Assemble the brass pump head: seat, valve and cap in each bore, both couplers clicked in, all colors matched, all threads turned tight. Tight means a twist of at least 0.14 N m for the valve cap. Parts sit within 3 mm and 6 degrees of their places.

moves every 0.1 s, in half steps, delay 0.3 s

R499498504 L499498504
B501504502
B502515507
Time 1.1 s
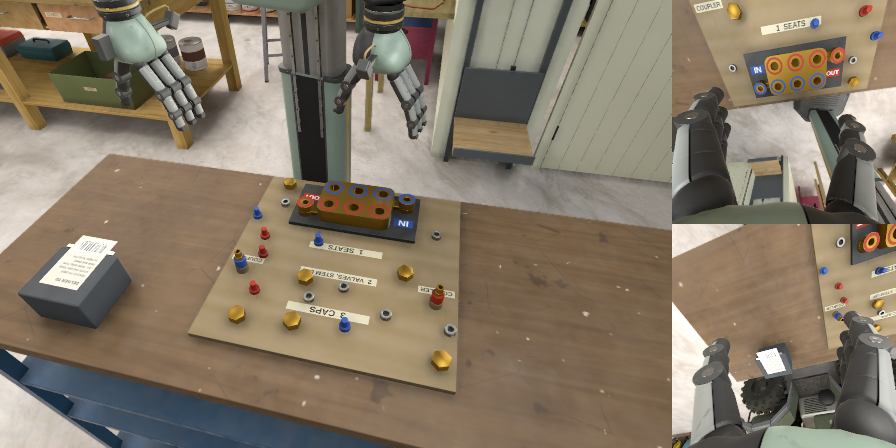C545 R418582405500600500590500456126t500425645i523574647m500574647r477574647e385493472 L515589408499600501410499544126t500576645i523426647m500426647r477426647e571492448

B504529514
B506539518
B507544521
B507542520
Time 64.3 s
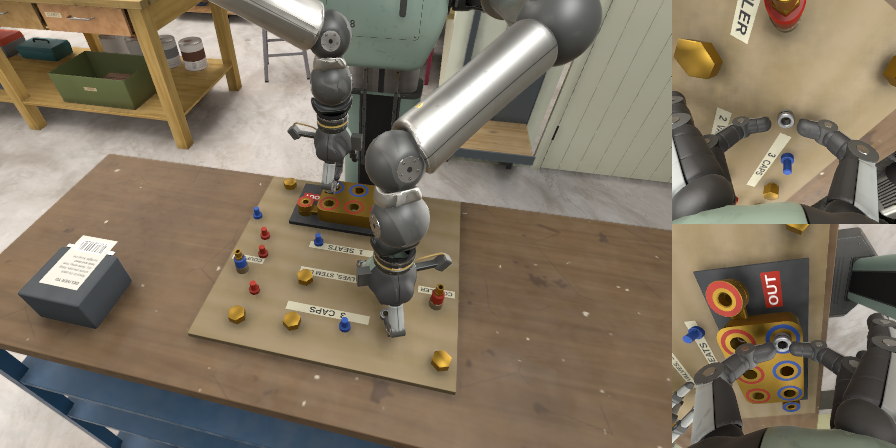C545 R495637417501600502525498597013t500482629i523593637m500513630r477593637e432527424 L517648344500600502516502401027t500523629i523397629m500479630r477397629e569546388

R502500502
R502500502
R498502502 L500498502
R498504502
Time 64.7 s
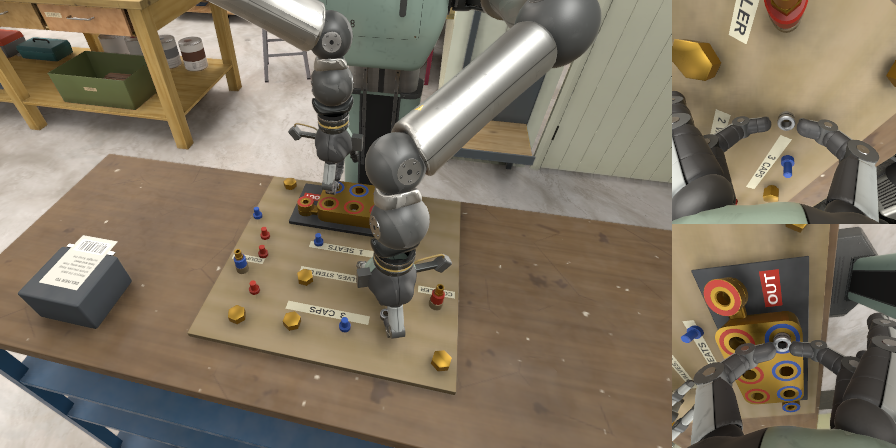C545 R495637417501600502525498597013t500482629i523593637m500513630r477593637e432528424 L517649344500600502516502401027t500523629i523397629m500479630r477397629e569546388

hold
R500502502
hold
hold
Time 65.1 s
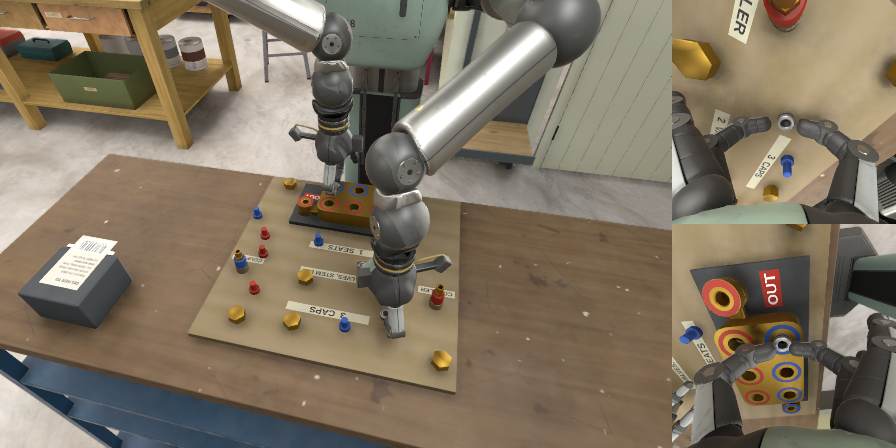C545 R495638417501600502525498597013t500482629i523593637m500513630r477593637e432528423 L517649344500600502516502401027t500523629i523397629m500479630r477397629e569546388

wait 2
Rt500501500m500499500 Lt500497500m500503500
Rt500499500m500499500 Lt500495500m500505500
Rm500501500
Lt500496500m500505500
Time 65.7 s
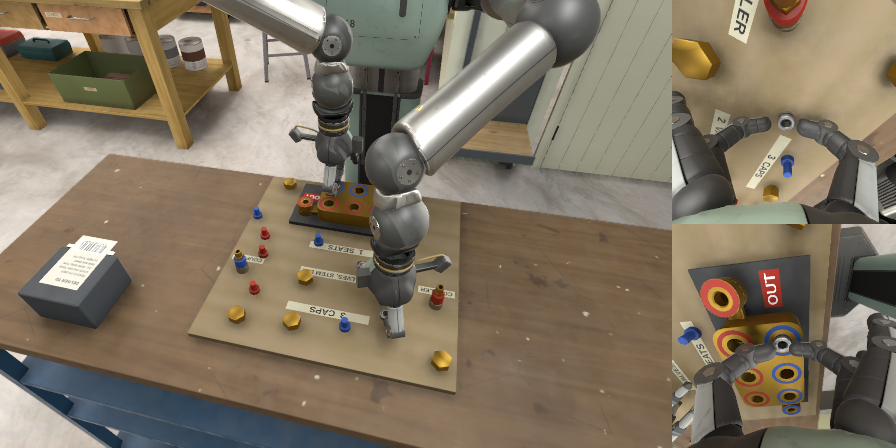C545 R495638417501600502525498597013t500482629i523593637m500513630r477593637e432529423 L517649344500600502516502401026t500523629i523397629m500479630r477397629e569546388

Rt500497500i500503498m500505500r500503498 Lm500505500
Rt500497500i500506496m500506500r500506496 Lt500497500
Ri500508494r500507494 Lt500502500m500501500
Ri500506495r500506495 Lt500500499i500503502m500502499r500503503
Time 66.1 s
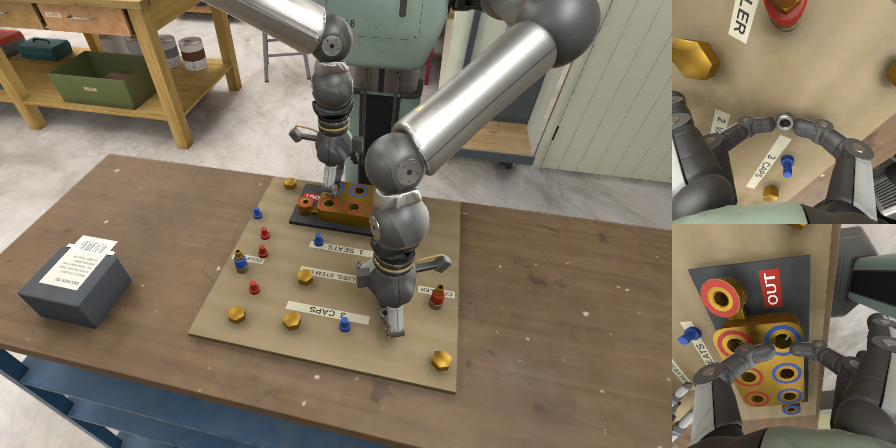C545 R495638417501600502525498597016t500481629i523593637m500514630r477594636e432529423 L517649344500600502516502401016t500518629i523397629m500485630r477397629e569546388

Ri500504496 Li500505505r500506505
Lt500498499i500506505m500503499
R497490496500496500500i500502498r500501499 Li500505504
R489474488500490500500r500501499 Li500504503r500504503
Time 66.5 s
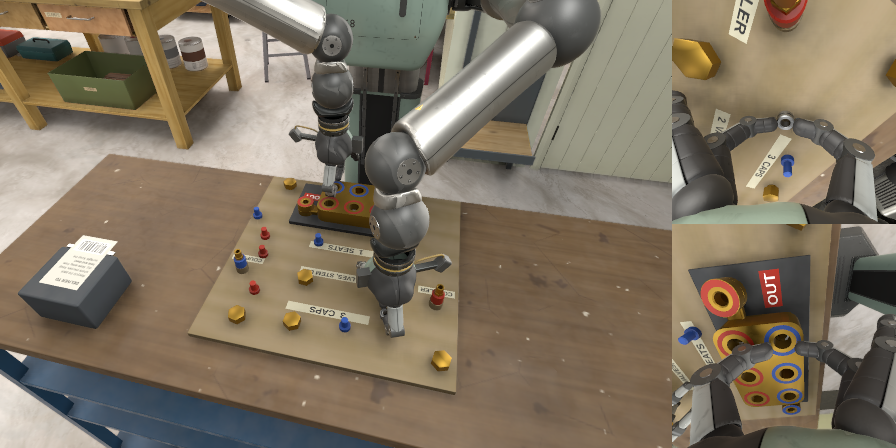C545 R495638417501600502525498597023t500479628i523600631m500519630r477601631e432529423 L517649344500600502516502401015t500519629i523400631m500486630r477399631e569546388

R477466466500474500500 Li500504503r500504503
R459470437500452500500
R448480418500438500500e485476517 L499488504
R444488411500434500500e494478511 L499468504
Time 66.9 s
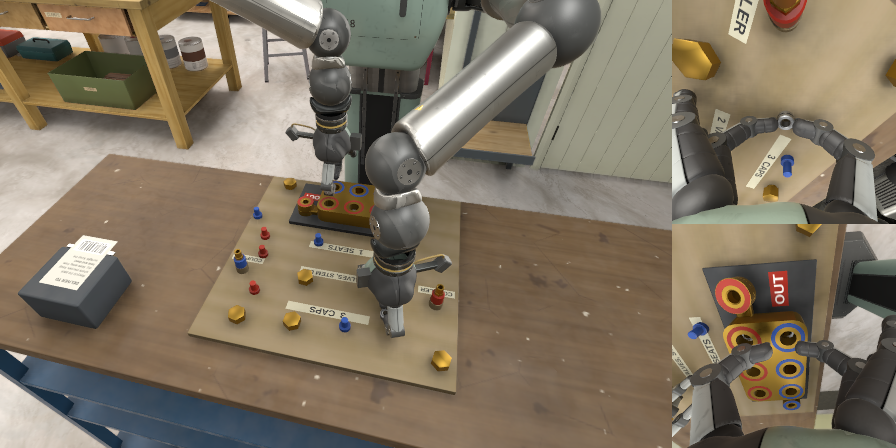C545 R492634413500600502515498599023t500479629i523602629m500519630r477602629e430525425 L517649344500600502516502401014t500518628i523405635m500487630r477405635e569546388

R444492409500432500500e501484506 L499444518500502500500t500498500m500502499
R444494411500432500500 L498428543500506500500
R444498411500430500500 L499428569500510500500e532446508
R444500411498430500500e516514487 L496438586500514500500t500498499m500503499
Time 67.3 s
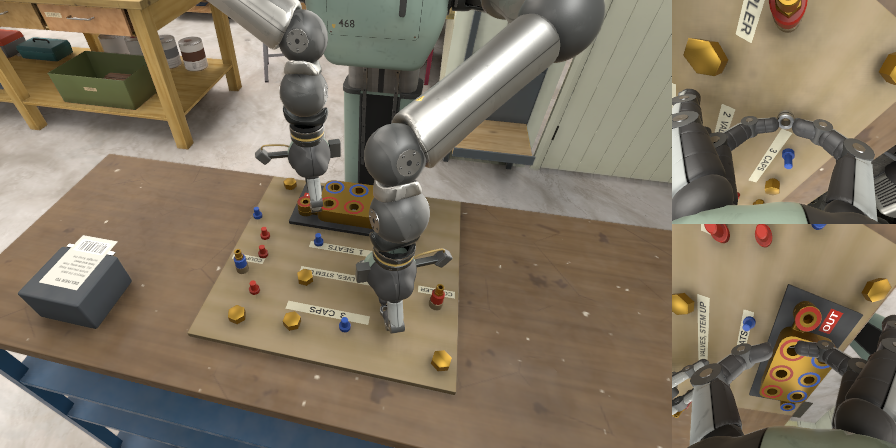C545 R480631394500600503468497595023t500478629i523602629m500519630r477602629e428521428 L517643345500600502516502401013t500518629i523407637m500487630r477407637e571542388

R444504409498430500500e513532481 L495452599500516500500
R444508411498432500500e512544477 L493466601500516500500
R445514417498436502500e517552474 L493476603502516500500
R453520426498442502500e523554473 L494482607502516500500
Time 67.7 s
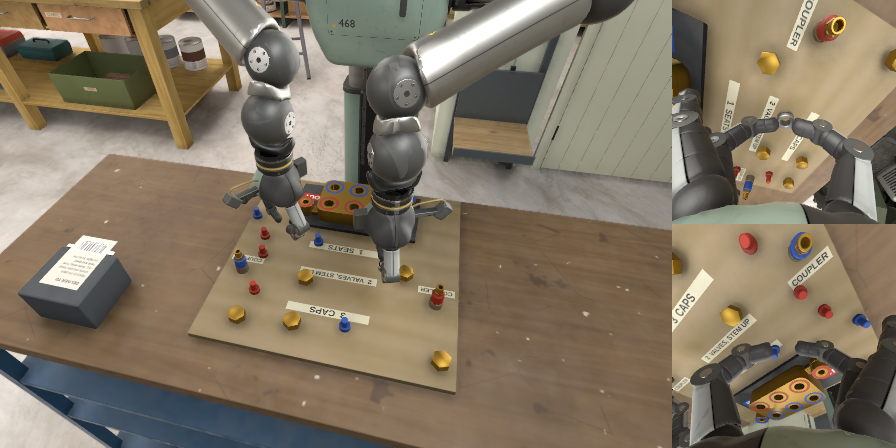C545 R468631374498600503425497566023t500478629i523602629m500519630r477602629e431523426 L516630363500600501506501400013t500518629i523407637m500487630r477407637e580531390

R467526447498456500500e518552478 L494486607502518500500
R483530473498474500500e515544483 L492492607502518500500
R492526491 L493498609502516500500
L492502607500516500500
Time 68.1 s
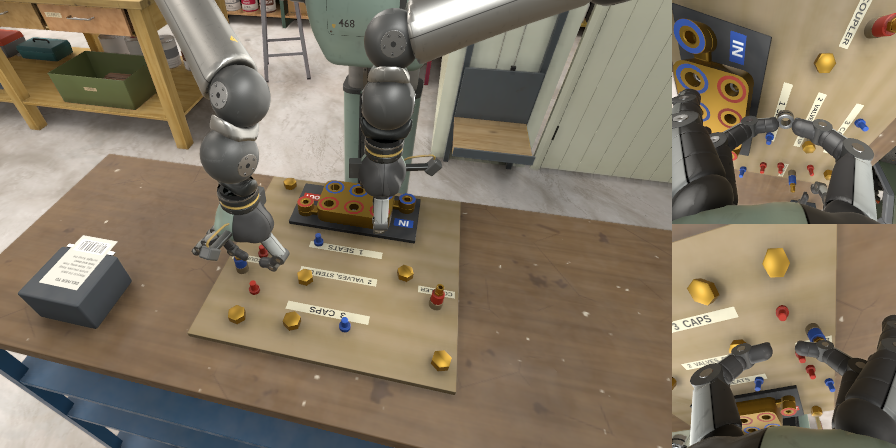C545 R458635358497600501405497530023t500478629i523602629m500519630r477602629e434533421 L515626385500600502493502400013t500518629i523407637m500487631r477407637e584527392

L493514599502516500500
R503498504500498500500 L492524583502514500500
L489530557
R500500502500500500500 L487534529500504500500
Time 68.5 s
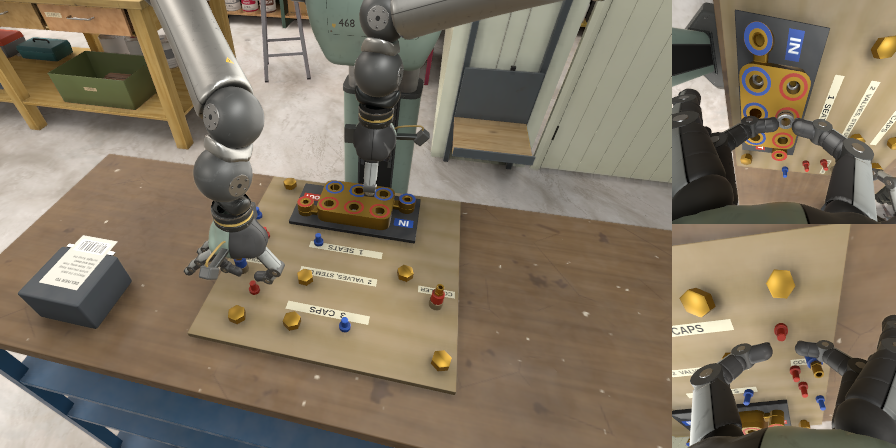C545 R456639356497600501403497526023t500478629i523602629m500519630r477602629e435536420 L514627408501600502481502402013t500518629i523407637m500487631r477407637e580528391

L492528510
L496512503
hold
hold
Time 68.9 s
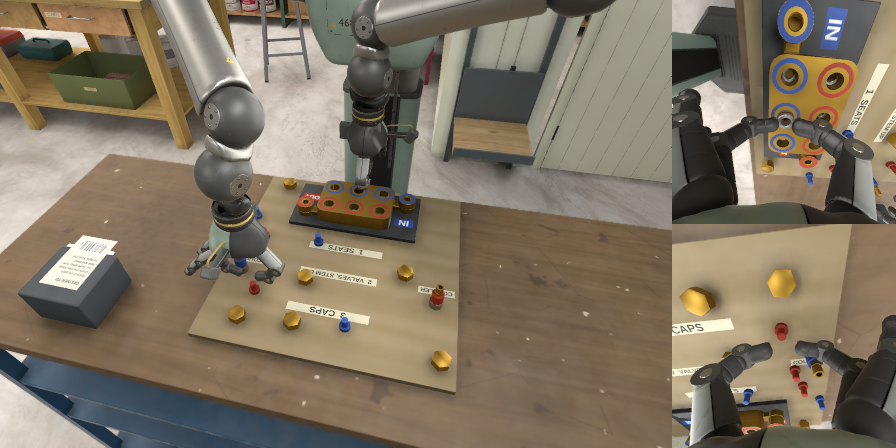C545 R456639356497600501403497525023t500478629i523602629m500519630r477602629e435536420 L511634415501600502477502403013t500518629i523407637m500487631r477407637e573532390

hold
hold
hold
hold
hold
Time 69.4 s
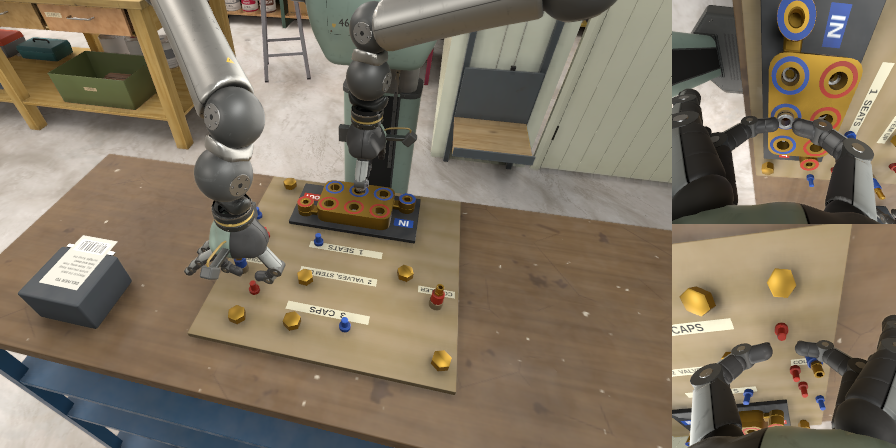C545 R457639356497600501403497525023t500478629i523602629m500519630r477602629e435536420 L511634415501600502477502403013t500518629i523407637m500487631r477407637e573532390

R501512506 L494508503e492502500
R501526506 L488516502e484508499
R501530506 L488518502e484510499
R501524504 L491512504e489510498
R501516504 L493506503
R501510504 L493502503
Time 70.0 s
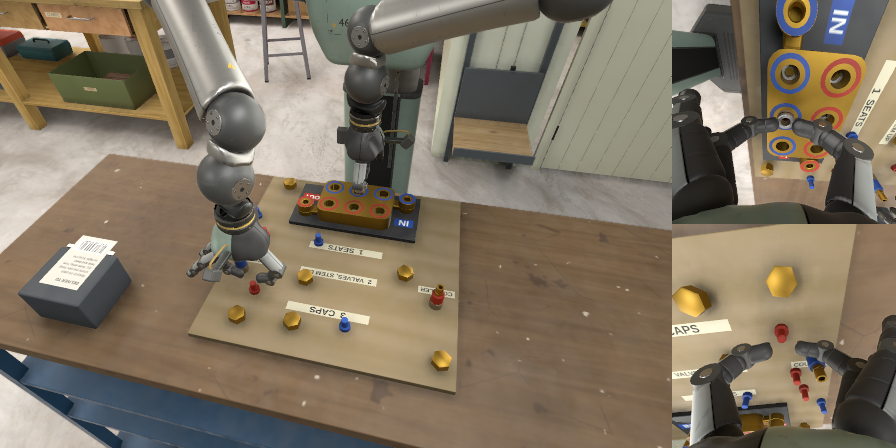C545 R457643357497600501403497525023t500478629i523602629m500519630r477602629e435539420 L510636415501600502477502403013t500518629i523407637m500487631r477407637e570533390

L499500504
L505500503
L502502502
L496502503
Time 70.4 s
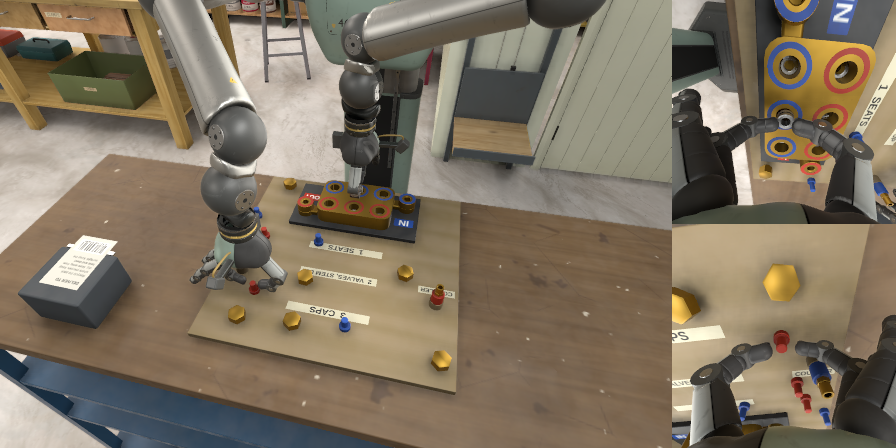C545 R457646357497600501403497525023t500478629i523602629m500519630r477602629e435541420 L508638416501600502477502403013t500518629i523407637m500487631r477407637e569534390

L498502502
R500498502 L502500502
L504502501
L502504502
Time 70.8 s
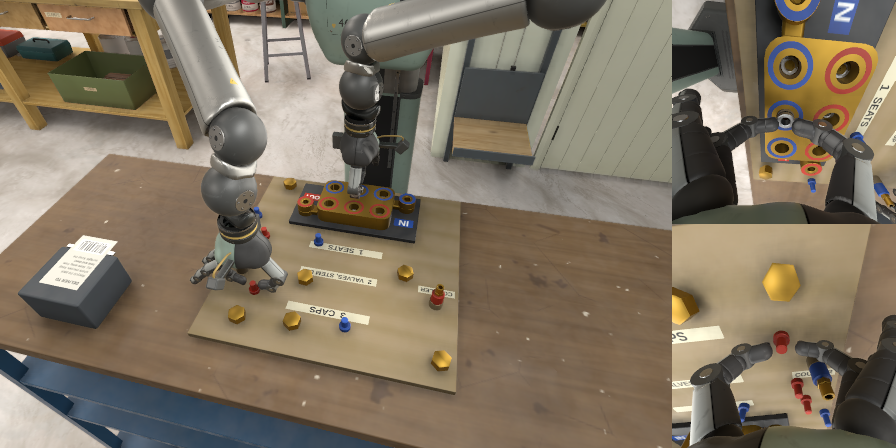C545 R457646357497600501403497525023t500478629i523602629m500519630r477602629e435541420 L508638416501600502477502403013t500518629i523407637m500487631r477407637e569535390

hold
hold
hold
hold
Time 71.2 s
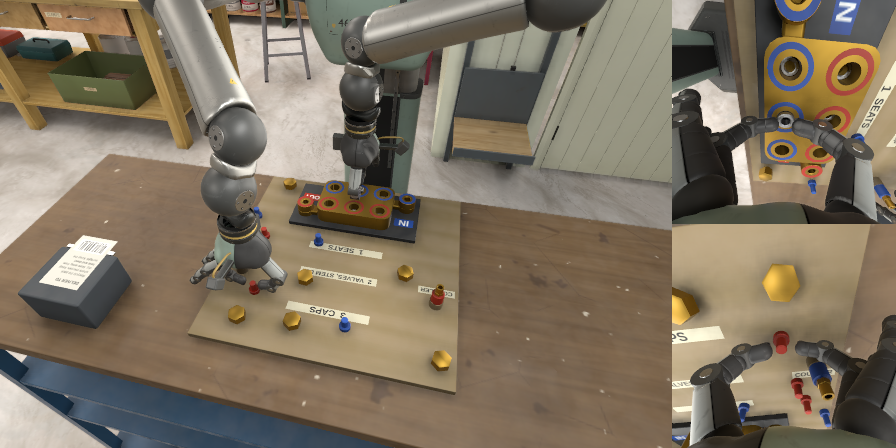C545 R457646357497600501403497525023t500478629i523602629m500519630r477602629e435541420 L508639416501600502477502403013t500518629i523407637m500487631r477407637e569535390

hold
Rt500504500m500497500 Lt500499499m500501499
Rt500505500m500495500 Lt500500499m500501500
Lt500501500m500499500
Rt500504500m500495500
Rm500495500 Lt500502500i500499500m500498500r500499500
Rt500503500m500495500 Lt500505500i500495496m500494500r500495496
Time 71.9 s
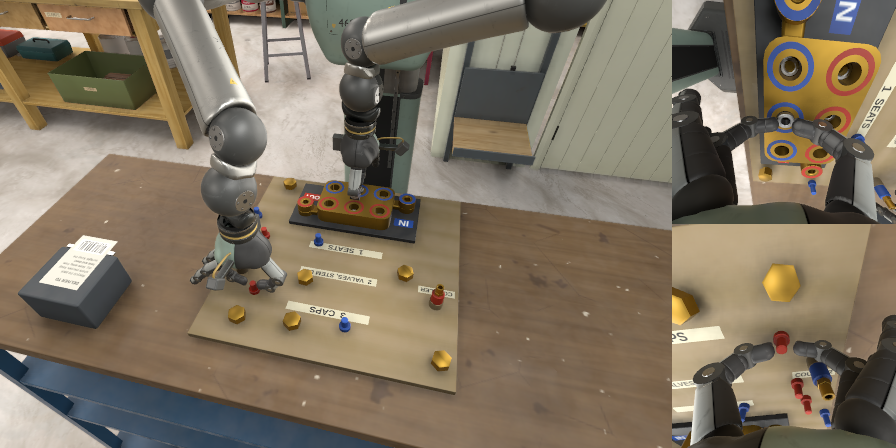C545 R457646357497600501403497525016t500482629i523602629m500516631r477602629e435541420 L508639416501600502477502403013t500518628i523407637m500487631r477407637e569535390

Rt500503500m500495500 Lt500503500i500493495r500493495
Rt500499500m500499500 Li500493494r500493494
Rt500501499i500499501m500497498r500499501
Rt500503498i500497503m500494496r500494505 Li500497497r500497497
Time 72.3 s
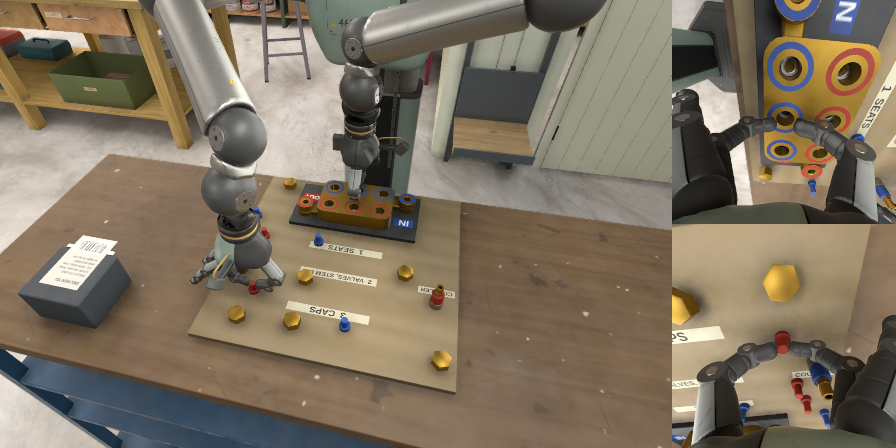C545 R457646357497600501403497525009t500485629i523602629m500511631r477602629e435541420 L508639416501600502477502403021t500521629i523403634m500482631r477403634e569535390

Rt500505497i500494505m500493495 Li500498498
Ri500494505r500494505
Rt500505498i500494505m500493497r500494505 L500488502
Ri500494505r500494505 L502468500
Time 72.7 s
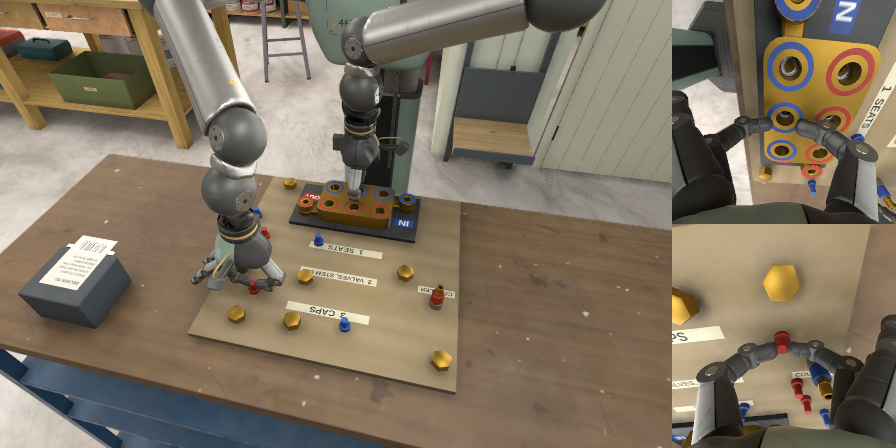C545 R457646357497600501403497525008t500485629i523600631m500510630r477599633e435541420 L508639416501600502477502403023t500521628i523398630m500481631r477398630e569535390

Ri500493505r500493505 L503448483
Ri500493504r500494504 L507434460
R502486502i500493504m500492496r500497502 L512434435500498500500
R502464502i500493504r500496502 L515444420e541462512
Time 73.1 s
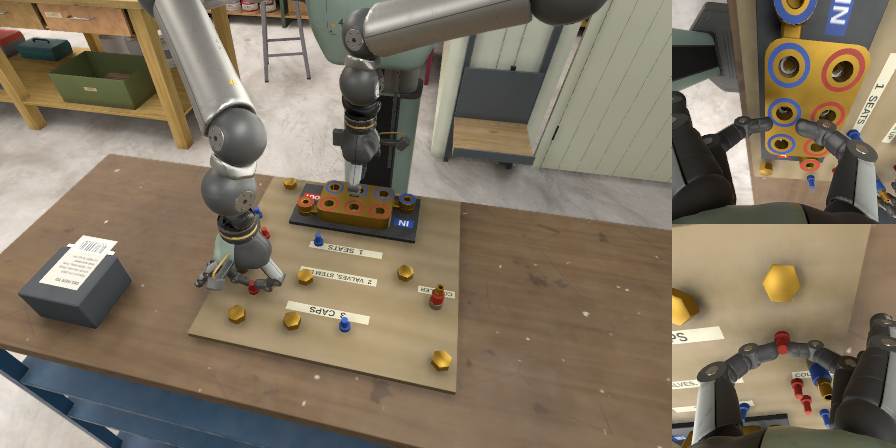C545 R457646357497600501403497525007t500486628i523593637m500510630r477592638e435541420 L508633414501600502477502403023t500521629i523398629m500481631r477398629e571531390

R512440512500494500500i500493504r500496502 L517458409502498500500e530450519
R530422529500484500500i500493504 L516468405500498500500e517462515
R549422541500474500500i500494503r500496502 L516474403e511486506
R563438553500466500500r500496502 L518480403500498500500e504496501
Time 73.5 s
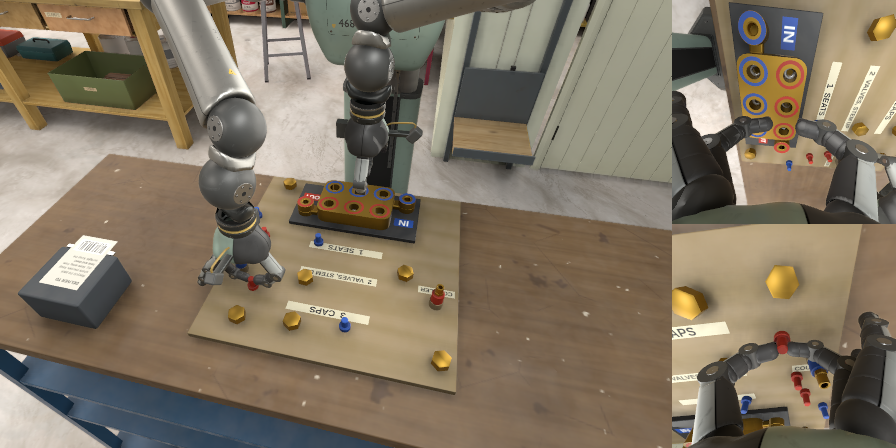C545 R458639358497600501403497523007t500486628i523584642m500510630r477586641e434536421 L511621397501600503478503402023t500521629i523398629m500481631r477398629e580522393

R572454557500464500500 L519486400e494498501
R575466559500462500500r500496502 L519490399500498500500
R573478561502462500500 L517494401498496498500
R573484561502462500500 L517498401
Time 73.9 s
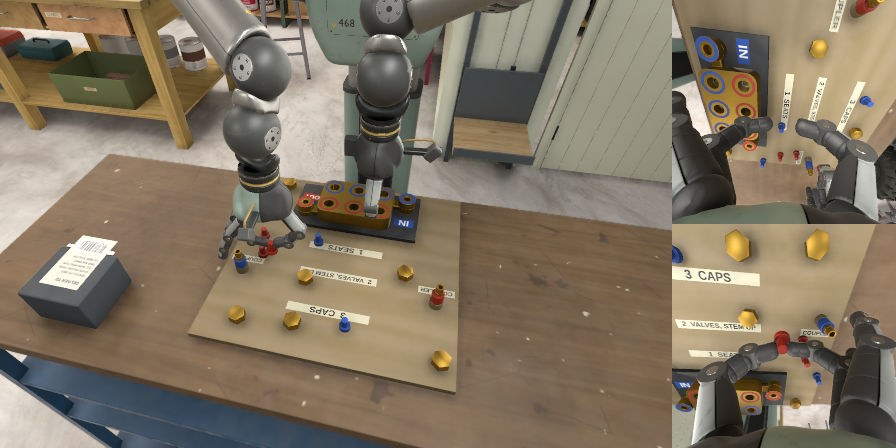C545 R471626368497600499400497500007t500486628i523579645m500510630r477582643e433524424 L515617375500600504479504402023t500521629i523398629m500481631r477398629e581519395

R573488561502462500500 L517502399
R573492559500462500500 L517506401500498500500
R573498559500462500500 L515514411
R571502560502462500500 L511520422498498500500
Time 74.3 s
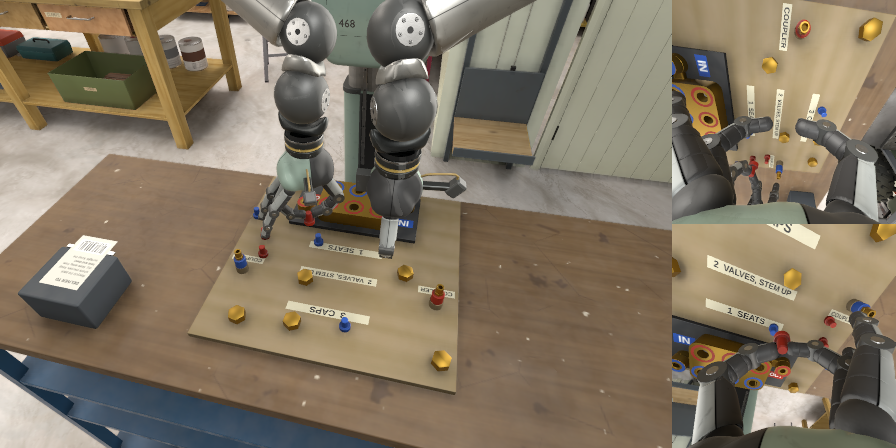C545 R487622381496600499404496471007t500486628i523579645m500510630r477580645e438519425 L518616352501600503481504402023t500521629i523398629m500481631r477398629e575522393

R564514559502466498500 L509526443
R551530553500472498500 L506528470
R532538541500480498500 L502522491
R511538526 L500510502
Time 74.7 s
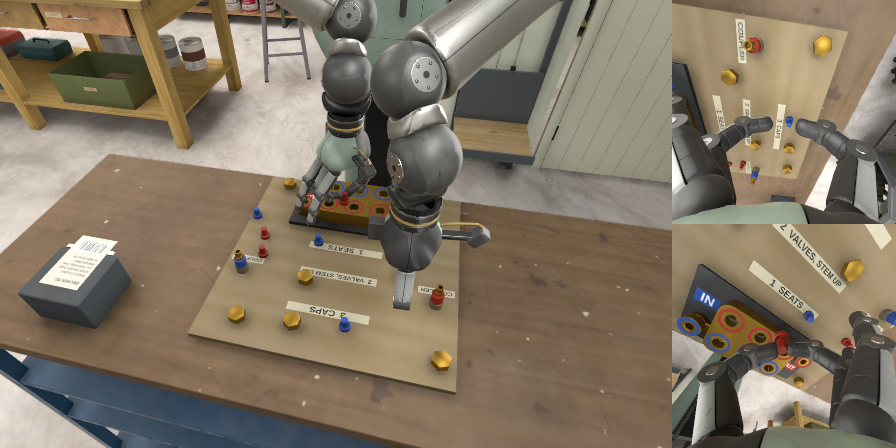C545 R502623393497600498416496446007t500486628i523579645m500510630r477580645e445518424 L521621335501600504482504402023t500521629i523398629m500481631r477398629e565529392

R496528513
R495514505
hold
hold
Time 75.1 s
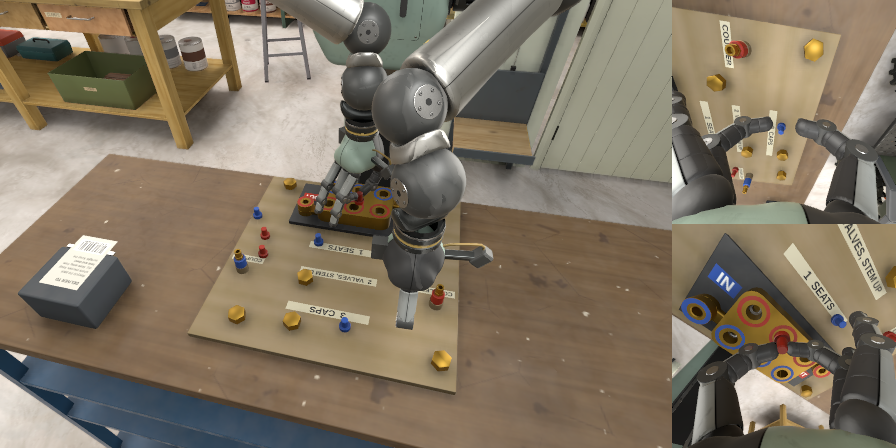C545 R506631398498600498421497439007t500486628i523579645m500510630r477580645e447522422 L521624334501600504482504402023t500521629i523398629m500481631r477398629e564531391

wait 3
R498498502
R496498503 L499498504
hold
hold
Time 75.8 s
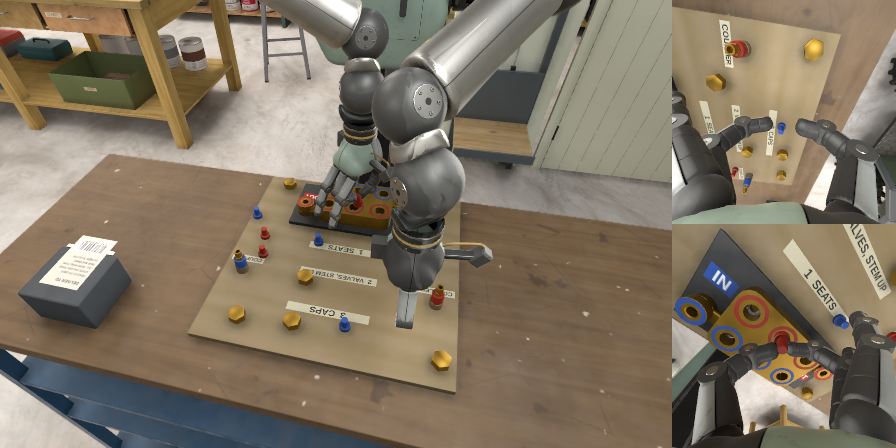C545 R506632398498600498421497439007t500486628i523579645m500510630r477580645e447522421 L521624334501600503482504402023t500521629i523398629m500481631r477398629e564531391

hold
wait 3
R496504509 L481508508
R492512514 L461520512
R492514512 L438534518
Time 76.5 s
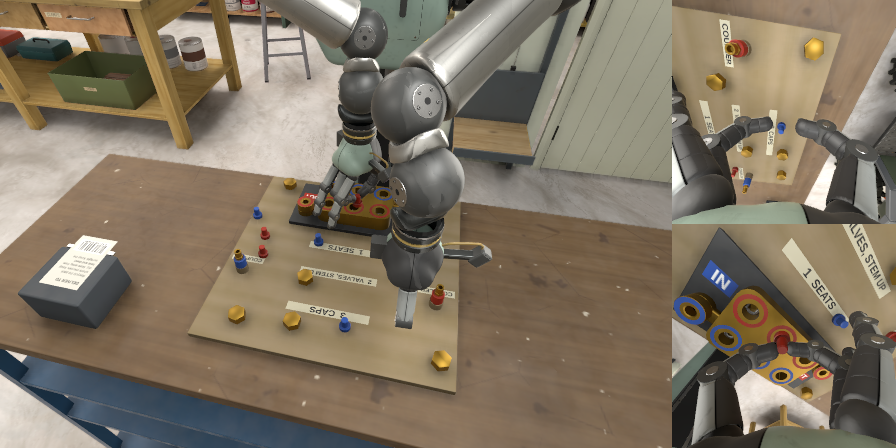C545 R505632398498600498421497439007t500486628i523579645m500510630r477580645e447522422 L521624334501600503482504402023t500521629i523398629m500481631r477398629e564531391

R494512509 L425540521
R496508509 L427544520
R495506507 L440542518
R499510504 L463536511
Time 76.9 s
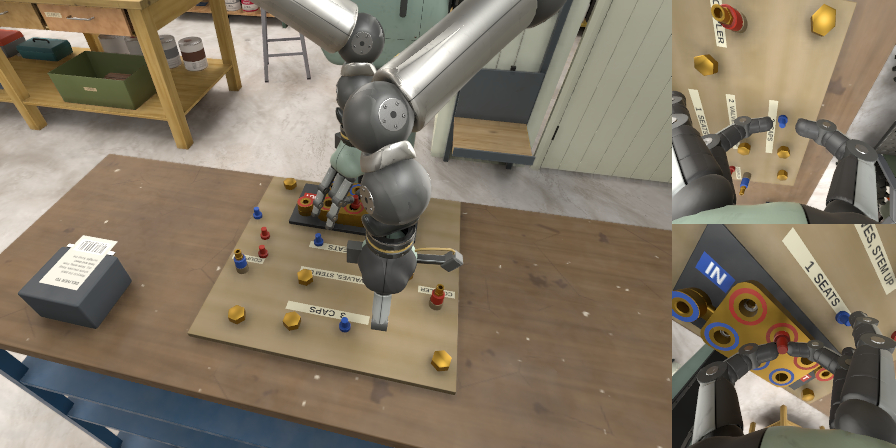C545 R504635400498600498421497439007t500486628i523579645m500510630r477580645e446524421 L509631337501600504482504402023t500521629i523398629m500481631r477398629e554537392

R502512502 L483530507
R502512502 L495516505
R502510502
hold
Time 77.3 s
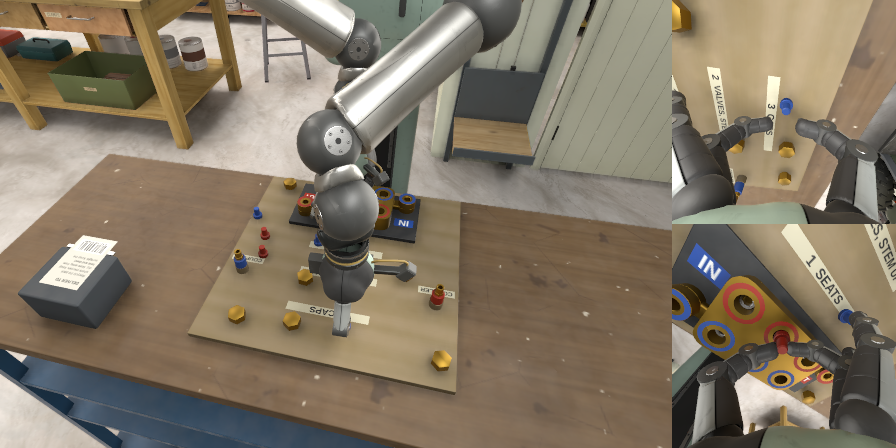C545 R504637401498600498421497439007t500486628i523579645m500510630r477580645e446525421 L500639339501600504482504402023t500521629i523398629m500481631r477398629e545544394

R500500502
hold
hold
hold
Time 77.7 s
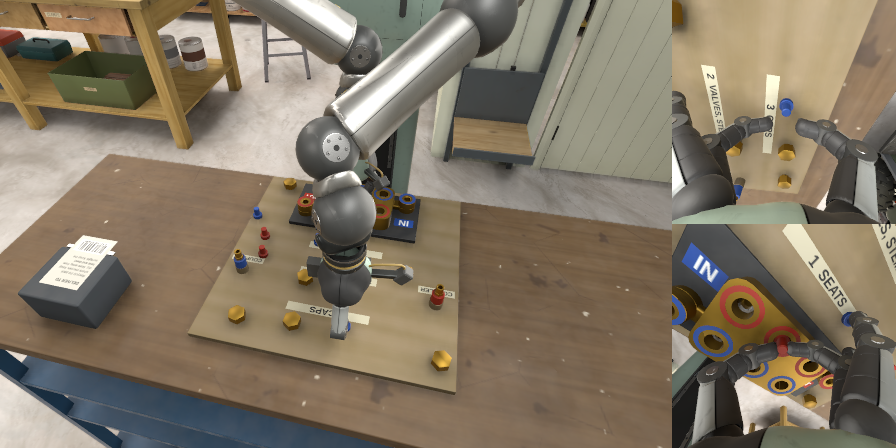C545 R504638401498600498421497439007t500486628i523579645m500510630r477580645e446526420 L499640339501600503482503402023t500521629i523398629m500481631r477398629e545545394

hold
hold
L503498504
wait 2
L503498504
hold
Rt500503498i500499500m500494497r500499500 L503502504
Rt500501499m500498499 L501514504
Rt500499500i500501500m500501500r500501500 L499526504
Ri500501500r500501500 L499528504
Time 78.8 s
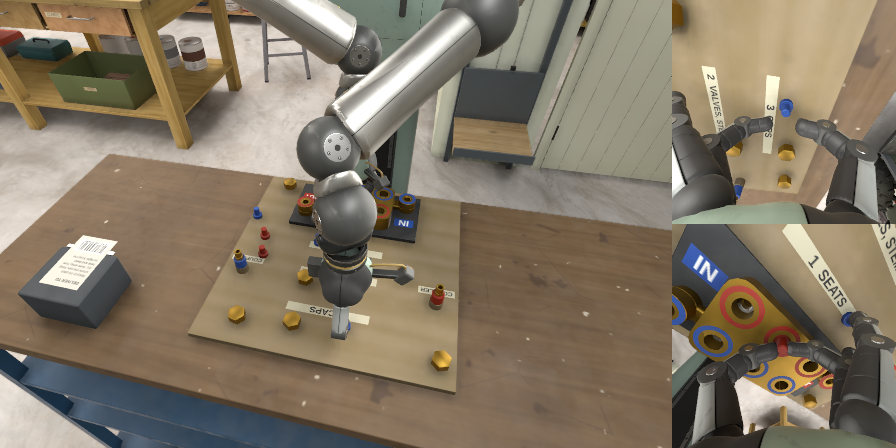C545 R504638401498600498421497439007t500486628i523578645m500510630r477579645e446526420 L500640339501600503482503402023t500521629i523398629m500481631r477398629e545545394

Rt500499500m500501500 L501524504
Rt500499500 L501516504
Rt500496500m500503500 L501510504
R500492502t500492500i500508496m500508499r500507496
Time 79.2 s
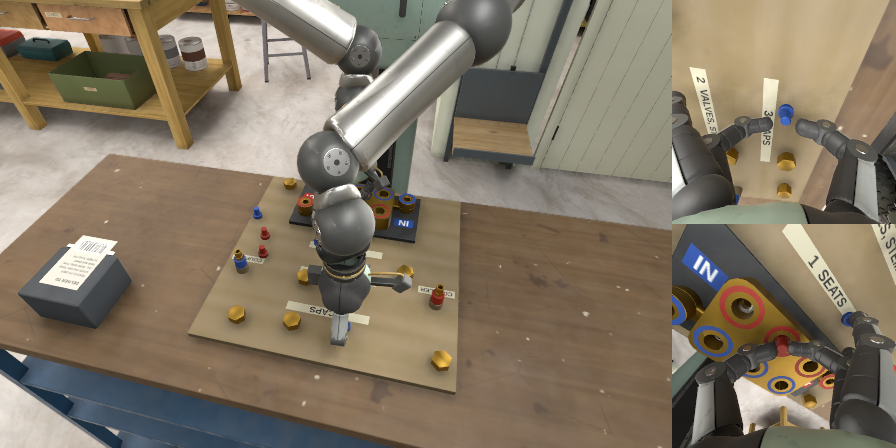C545 R504638401498600498421497439010t500484629i523579645m500512631r477580645e446526420 L499646339501600503482504402023t500521629i523398629m500481631r477398629e544549394

R498484502t500493500i500514492m500508500r500513492
R492478500500506502500t500496500i500517489r500514492
R483476495500516502500t500499500i500515489r500513491
R462480483500534500500t500501500i500511492r500511491
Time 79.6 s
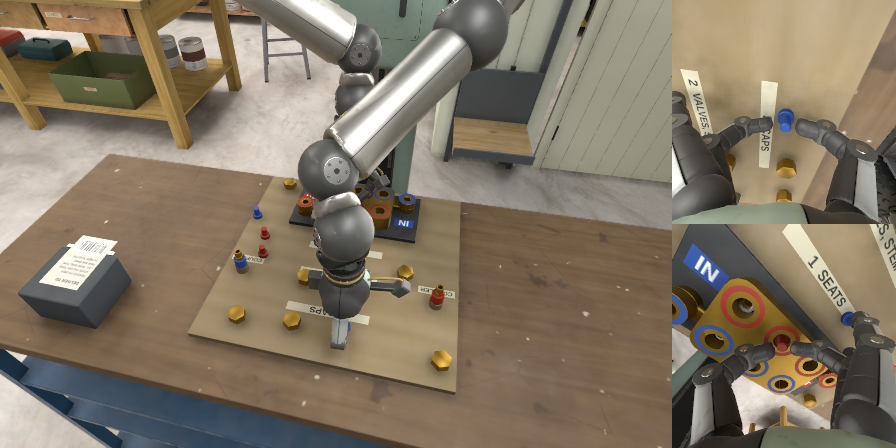C545 R504637401498600498421497439021t500479629i523585642m500517630r477585642e446525421 L499647339501600503482503402023t500521629i523398629m500481631r477398629e544550394

R444486474500550500500i500507494r500505496
R433492470500558500500i500504497r500508493e452502513
R429494469500562500500i500501499
R431496469500562500500i500503497r500504496
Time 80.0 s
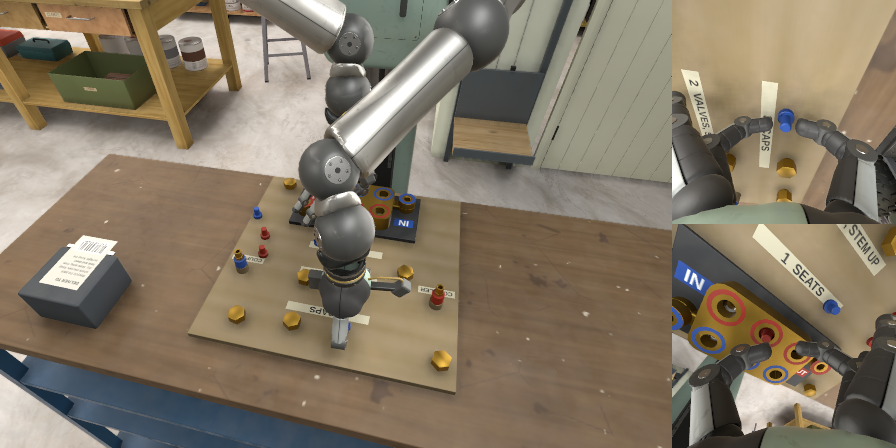C545 R496633397497600499409497459024t500478628i523601630m500520631r477596635e439524423 L499647339500600503482503402023t500521629i523398629m500481631r477398629e544550394

R433500470500560500500i500502498r500503497
R433502468500560502500i500502498r500503497
R431504469500560502500i500503497r500503498
R433504470498560500500i500503497
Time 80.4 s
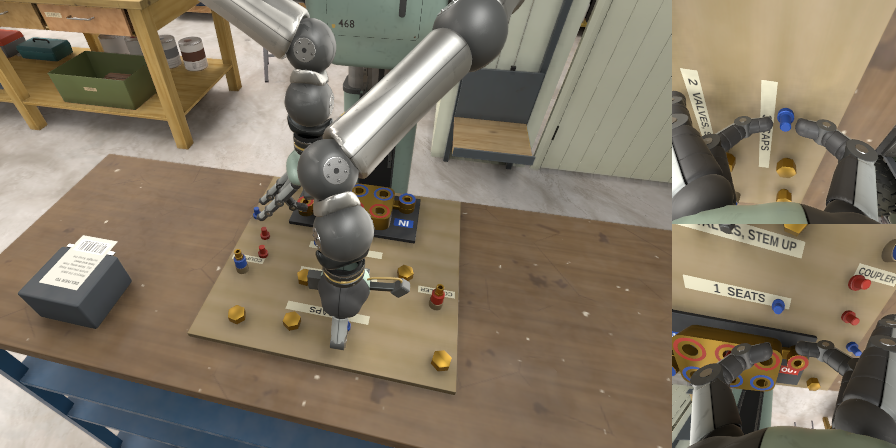C545 R481632390497600500400497504024t500478628i523601631m500520631r477600632e428526426 L499647339501600503482503402023t500521629i523398629m500481631r477398629e544550394

R433508470498560500500r500503497
R442512475500552502500r500501499
R451514479500542502500r500501499
R469520486500528500500
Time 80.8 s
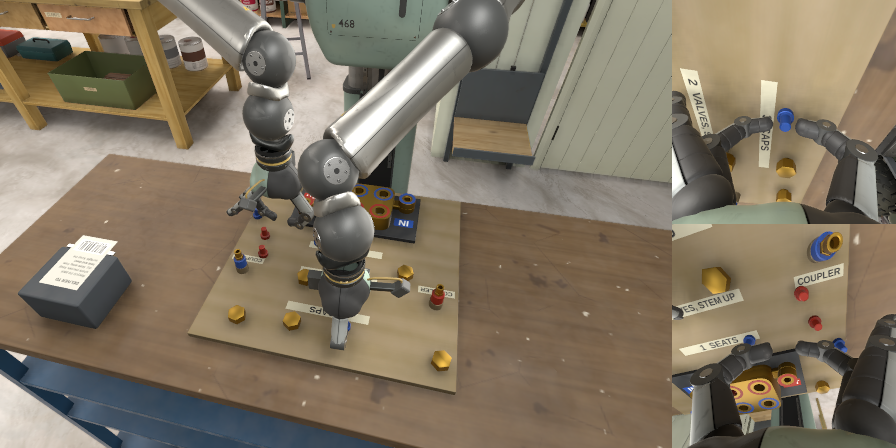C545 R466634383498600501413497548024t500478628i523601631m500520631r477602630e420530429 L499647339501600503482503402023t500521629i523398629m500481631r477398629e544550394

R487522494500514500500
R498514500
hold
hold
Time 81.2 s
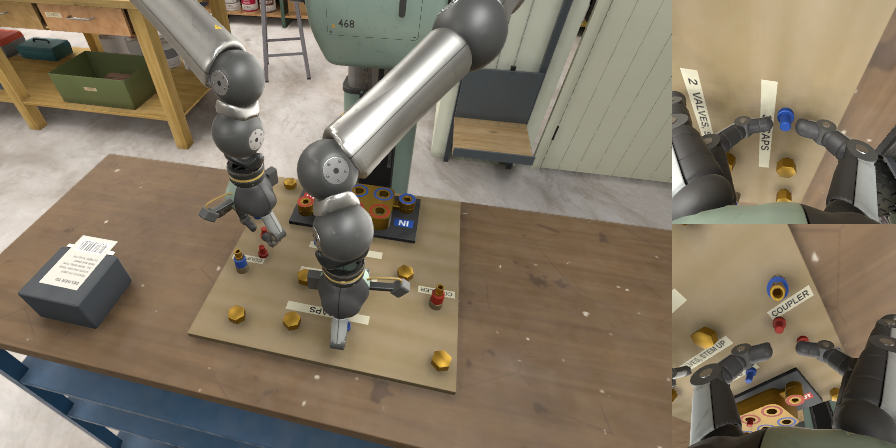C545 R458638380498600503426497567024t500478628i523601631m500520631r477603629e417534429 L499647339501600503482503402023t500521629i523398629m500481631r477398629e544550394

hold
hold
hold
hold
R504498501
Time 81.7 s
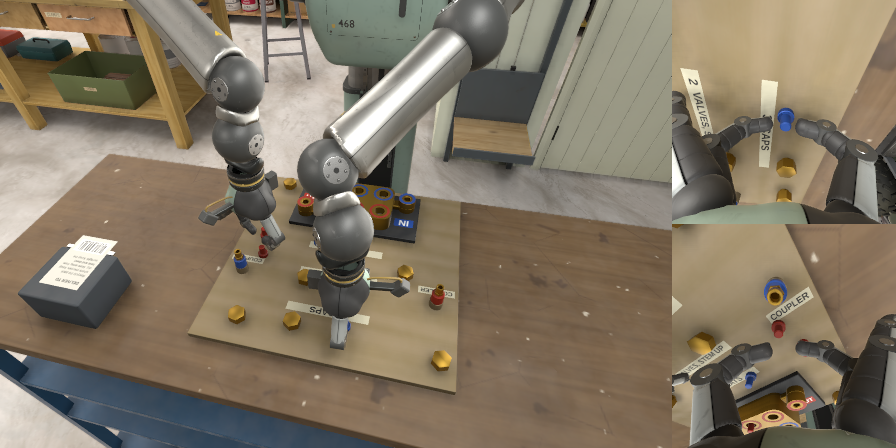C545 R458639380498600503426496567024t500478628i523601631m500520631r477603629e417535429 L499647339501600503482503402023t500521629i523398629m500481631r477398629e544550394

hold
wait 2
R502512500 Lt500496501m500504500
R504526497 Lt500495501m500505500
R504530499 Lt500495500m500505500
